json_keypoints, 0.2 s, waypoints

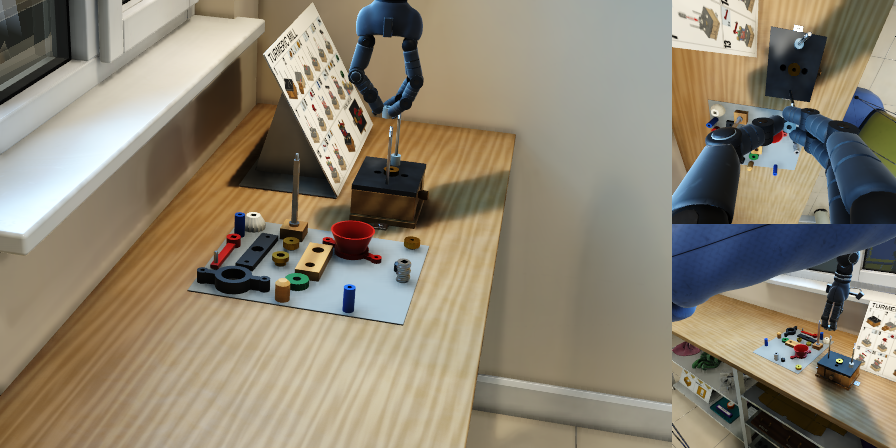R 768 -219 222, -4 10 -99, -97 -24 1, 1, tips 0 -11 176, 15 7 176, -15 18 178. Base. Camera 261 1483 814, 29 -86 -42, -94 -35 6
{"arm": {"points": [772.5, -230.5, 341.1, 778.1, -216.5, 221.5, 757.5, -221.6, 221.9], "thumb": [0.0, -11.0, 175.7], "index": [15.2, 7.3, 176.4], "middle": [-15.2, 18.3, 177.6]}, "base": [0.0, 0.0, 0.000]}

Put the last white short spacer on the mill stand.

{"arm": {"points": [763.8, -238.6, 336.4, 769.5, -225.4, 216.8, 749.8, -228.6, 217.2], "thumb": [0.0, -7.0, 173.6], "index": [15.2, 5.8, 175.8], "middle": [-15.2, 11.8, 175.6]}, "base": [0.1, 0.0, 0.000]}
